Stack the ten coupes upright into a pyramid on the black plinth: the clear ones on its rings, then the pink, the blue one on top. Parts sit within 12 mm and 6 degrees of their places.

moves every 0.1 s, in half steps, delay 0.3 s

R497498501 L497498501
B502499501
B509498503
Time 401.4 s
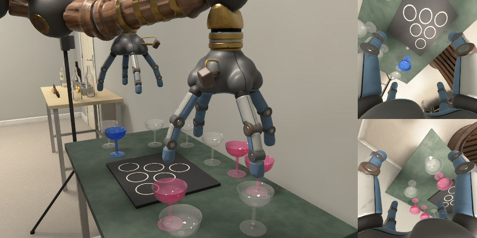C516 R519554378500600500462500593195t500390679i609500679m500609679r391500679e425489425 L454544512500600500537500407196t500610679i610500679m500390679r390500679e374478444

B518497506
R501500503 B526495508
B532493511
L501502503 B538492513
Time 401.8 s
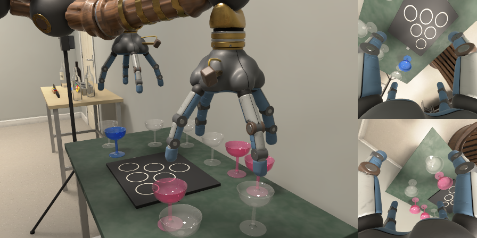C516 R523553380500600500462500592195t500390679i609500679m500609679r391500679e429488426 L456543514500600500538500408196t500610679i610500679m500390679r390500679e378478446

B541492514
B542492514
B541492514
B539492514
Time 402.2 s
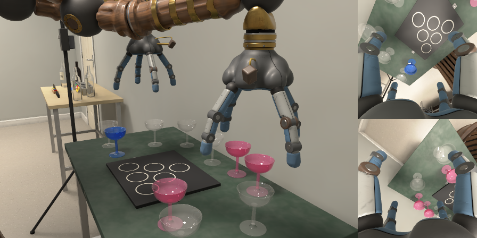C516 R539554390500600500459500591195t500390679i609500679m500609679r391500679e441488431 L468544521500600500541500409196t500610679i610500679m500390679r390500679e389478449

B535493512
B529494510
B522495508
B514497505
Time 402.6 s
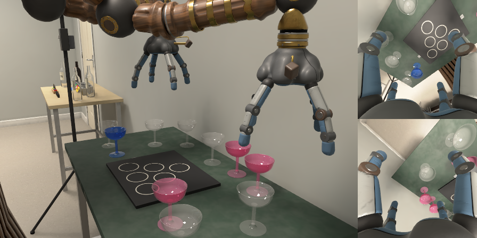C516 R560554404500600500454500589195t500390679i609500679m500609679r391500679e462489441 L483544531500600500545500411196t500610679i610500679m500390679r390500679e410478457

B506499502
hold
hold
hold
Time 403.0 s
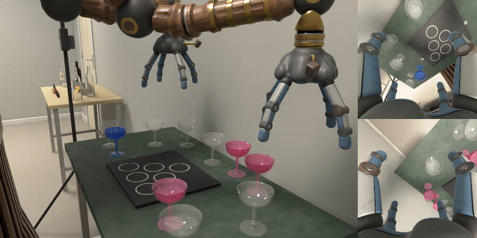C516 R568554409500600500453500588195t500390679i609500679m500609679r391500679e469489445 L489544535500600500547500412196t500610679i610500679m500390679r390500679e416478459

hold
hold
hold
hold
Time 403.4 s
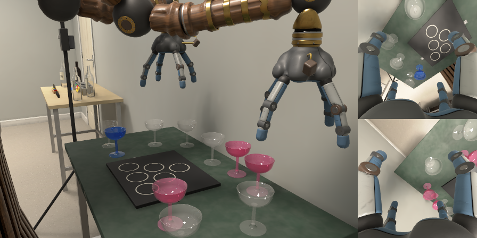C516 R567553408500600500453500588195t500390679i609500679m500609679r391500679e469489445 L488543535500600500547500412196t500610679i610500679m500390679r390500679e416478459

hold
hold
Le499510513
Le485530531
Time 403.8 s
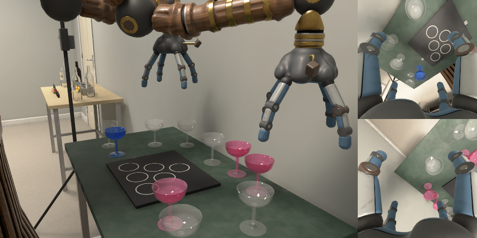C516 R568554409500600500453500588195t500390679i609500679m500609679r391500679e469489445 L489544535500600500547500412196t500610679i610500679m500390679r390500679e417478459

R499498502 L499500502e474542543
Le473544547
Le475542548
Le476538551
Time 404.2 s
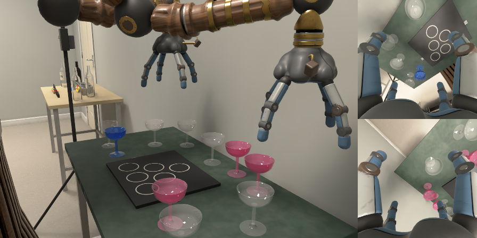C516 R567554408500600500453500588195t500390679i609500679m500609679r391500679e469489445 L489543535500600500547501412196t500610679i610500679m500390679r390500679e414481462

Le478534552
Le479530550
Le481528549
Le484524548
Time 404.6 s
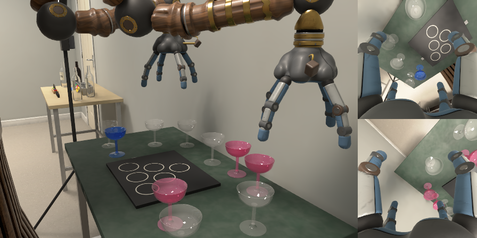C516 R568554409500600500453500588195t500390679i609500679m500609679r391500679e469489445 L489543535499600501547501412196t500610679i610500679m500390679r390500679e406492474

Le485522547
Le488518546
Le489516544
Le490514542
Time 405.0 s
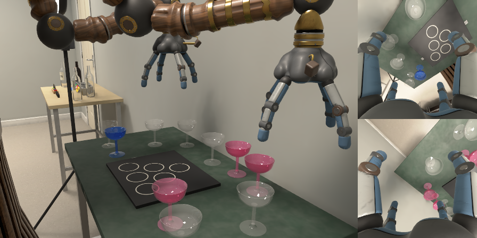C516 R568554408500600500453500588195t500390679i609500679m500609679r391500679e469489445 L489544535499600501547501412196t500610679i610500679m500390679r390500679e401497482

Le492512539
Le493508537
Le495508534
Le496506532
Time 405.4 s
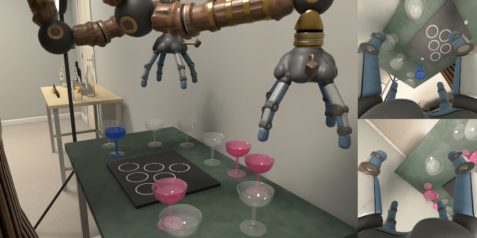C516 R568554408500600500453500588195t500390679i609500679m500609679r391500679e469489445 L489544535499600501547501412196t500610679i610500679m500390679r390500679e397502494

Le497506530
hold
Le503500511
hold
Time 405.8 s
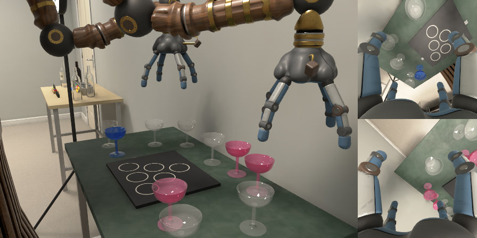C516 R568554408500600500453500588195t500390679i609500679m500609679r391500679e469489445 L489544535500600500547501412196t500610679i610500679m500390679r390500679e394504501

hold
hold
hold
Re501504489
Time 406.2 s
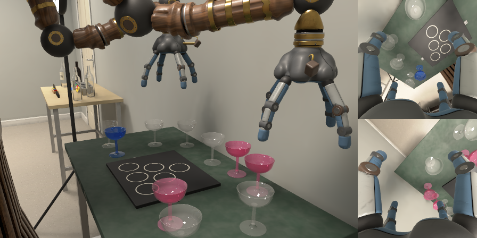C516 R568554408500600500453500588195t500390679i609500679m500609679r391500679e469489445 L489544535500600500547500412196t500610679i610500679m500390679r390500679e394504503

Re497514473
Re494518462
Re495516460
Re496514463
Re497514464
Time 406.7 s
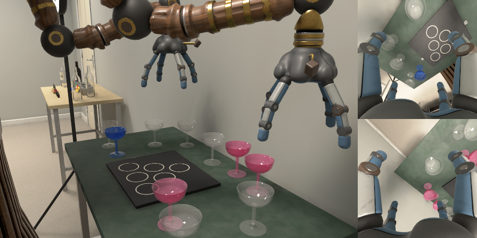C516 R568554408500600500453500588195t500390679i609500679m500609679r391500679e468491440 L489544535500600500547500412196t500610679i610500679m500390679r390500679e394504503

Re497512464
Re499510465
Re500508468
Re500506468
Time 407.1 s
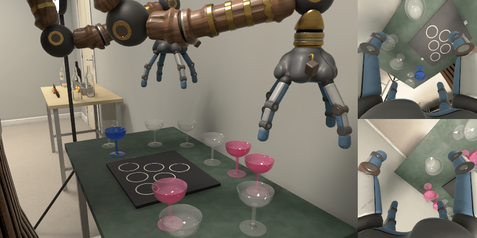C516 R568554408500600500453500588195t500390679i609500679m500609679r391500679e466494434 L489544535500600500547500412196t500610679i610500679m500390679r390500679e394504503

Re500504468
hold
hold
hold
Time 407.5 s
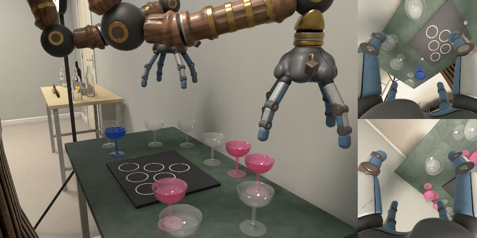C516 R568554408500600500453500588195t500390679i609500679m500609679r391500679e465497424 L489544535500600500547500412196t500610679i610500679m500390679r390500679e394504503

Rt500504502i498500501m500498501r502500501
Rt500533511i491501504m500491504r509501504
Rt500571511i455503512m499455512r545502512
Rt500600495i438504510m499438510r562503510
Rt500602469i443504506m499443506r557503506
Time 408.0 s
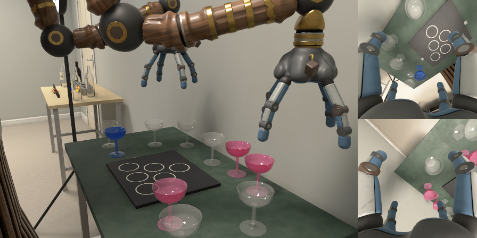C516 R568554409500600500453500588195t500391679i609500679m500609679r391500679e465497424 L489544535500600500547500412196t500610679i610500679m500390679r390500679e394504503

Rt500564470
Ri487501500m500487500r513501500
Rt500506496i495500499m500495499r505500499
Rt500495504i485499491m500492493r514499491
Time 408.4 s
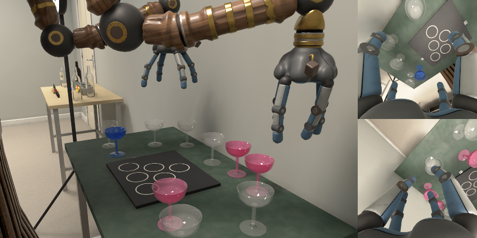C516 R568554408500600500453500588035t500499679i553504691m499553691r447503691e465497424 L489544535500600500547500412196t500610679i610500679m500390679r390500679e394504503

Rt500487510i489497476m501489475r511497476
Rt500479514i497496453m501493454r503497453
Rt500480512i504496454m501504452r496498454
Ri509498473m501499465r491499473
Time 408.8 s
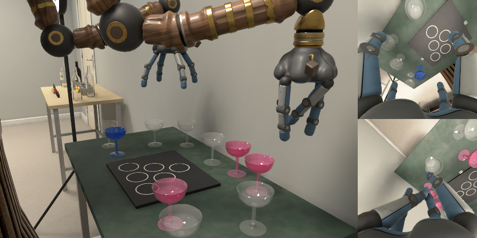C516 R568554408500600500453500588000t500524664i529504686m499533686r470503686e465497424 L489544535500600500547500412196t500610679i610500679m500390679r390500679e394504503

Rt500492504i507499492m500503485
Rt500495502i506500497m500503494r494499497
Rt500498501i503500496r497500496
Rt500489504i495500502m500495502r505500502
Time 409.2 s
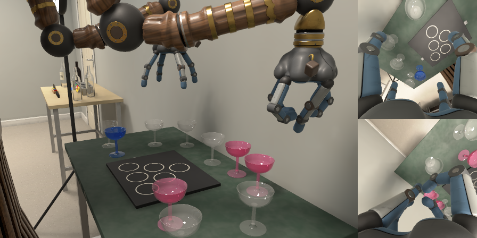C516 R568554408500600500453500588010t500503678i530500637m500532637r470500637e465497424 L489544535500600500547500412196t500610679i610500679m500390679r390500679e394504503

Rt500489504i495500502m500495502r505500502
Rt500489504i495500502m500499503r505500502
Rt500489503i495500502m500502505r505500502
Rt500489503i495500502r505500502
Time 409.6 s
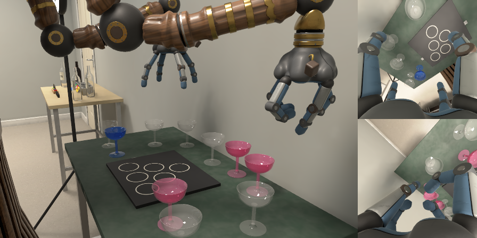C516 R568554408500600500453500588017t500494681i531500636m500531634r469500636e465497424 L489544535500600500547500412196t500610679i610500679m500390679r390500679e394504503

Rt500489503i494500501m500502504r506500501
Rt500489502i494500501m500502504r506500501
Rt500489502i494500501m500502504r506500501
Rt500489501i494500501m500501504r506500501
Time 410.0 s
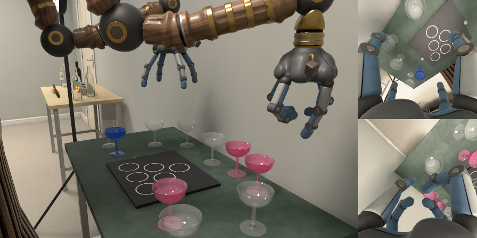C516 R568554408500600500453500588032t500479686i525500639m500531639r475500639e465497424 L489544535500600500547500412196t500610679i610500679m500390679r390500679e394504503

Rt500489501i494500501m500501504r506500501
Rt500489501i494500501m500501504r506500501
Rt500489500i494500501m500502504r506500501
Rt500489500i494500500m500502504r506500500
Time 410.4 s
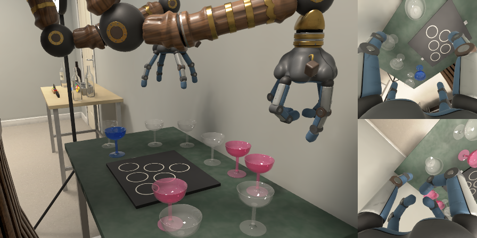C516 R568554408500600500453500588047t500467688i519500640m500533643r481500640e465497424 L489544535500600500547500412196t500610679i610500679m500390679r390500679e394504503

Rt500489500i494500500m500502504r506500500
Rt500489499i494500500m500502504r506500500
R495496502t500489499i494500500m500502504r506500500
R495494502t500489498i494500500m500502504r506500500
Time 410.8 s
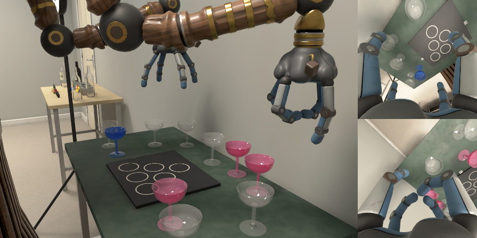C516 R568554408500600500453500588065t500451688i511500641m500536649r489500641e465497424 L489544535500600500547500412196t500610679i610500679m500390679r390500679e394504503

Rt500489498i494500499m500502504r506500500
Rt500489498i493500498m500503504r506500498
Rt500489497i493500496m500503504r507500496
Rt500490496m500503504
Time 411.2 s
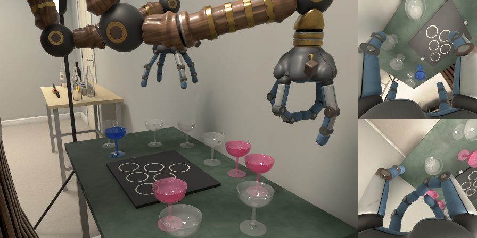C516 R567553409500600500453500588082t500437687i509500646m500538655r492500646e465497424 L489544535500600500547500412196t500610679i610500679m500390679r390500679e394504503

Rt500497496i492500494m500503504 Lt500486506i492499504m500508504r508500504
Rt500504497m500503504 Lt500447513i473498510m500526510r527499510
Rt500509497m500503503 Lt500411505i448496512m499552512r552497512
Rt500507498i492500493m500503503 Lt500392480i438496507m499562507r562497507
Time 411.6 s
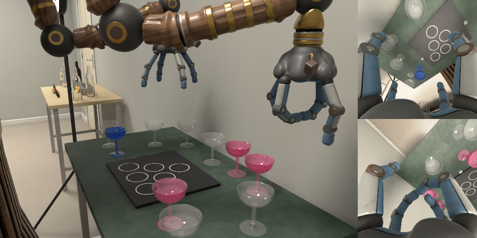C516 R567553409500600500453500588099t500423683i508500649m500542660r492500648e465497424 L489544535500600500547500412196t500609679i610500679m500390679r390500679e394504503

Rm500503503 Lt500420471i448497501m499553501r552498501
Rm500503503 Lt500459478
Rm500503503 Li491499499m500509499r509499499
Rm500503503 Lt500497498i497500498m500502498r503500498
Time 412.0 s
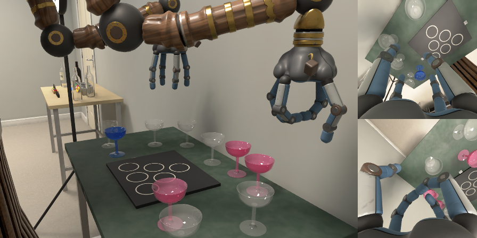C516 R567553409500600500453500588094t500431679i508500649m500545664r492500648e465497424 L489544535500600500547500412060t500517686i563496691m499437691r437497691e394504503

Rm500503503 Lt500507505i489502486m501511486r509501487
Rm500504503 Lt500512508i494504464m501506464r506503464
Rm500504503 Lt500518512i504505451m501497451r497503451
Rm500504503 Lt500515510i508503459m501497455r492502462
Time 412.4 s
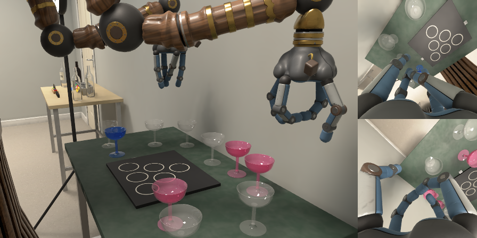C516 R567553409500600500453500588098t500432679i508500649m500549668r492500648e465497424 L489544535500600500547500412000t500476664i535495690m499465690r465497689e394504503

Rm500504503 Li510501480m500499475r491501483
Rm500504503 Lt500508504m500495496r494500496
Rm500504502 Li504500498m500498497r496500496
Rm500504502 Lt500509504i495500502m500505502r505500502
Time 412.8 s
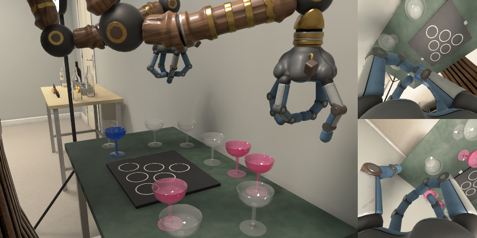C516 R567553409500600500453500588103t500432679i508500649m500555672r492500648e465497424 L489544535500600500547500412005t500493675i529500636m500469637r471500638e394504503

Rm500504502 Lt500511504i495500502m500505502r505500502
Rm500504502 Lt500511504i495500502m500501503r505500502
Rm500504502 Lt500511504i495500502m500498505r505500502
Rm500504502 Lt500511503i495500502r506500502
